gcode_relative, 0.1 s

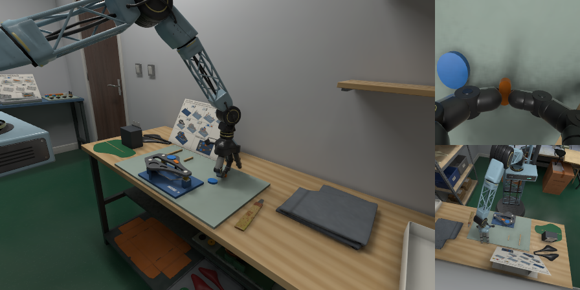R 747 -277 29, -1 0 -100, 100 9 -1, 6, tips 0 -19 158, 30 113 166, 0 11 160, -30 111 168. Base. Camera -36 -726 514, 79 50 -36, 55 -84 4

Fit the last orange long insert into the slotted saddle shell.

G91 G1 X-8.4 Y7.4 Z10.6 A0.0 B0.0 C0.3 S0.0
M100 (index) 0.0 -2.5 1.4
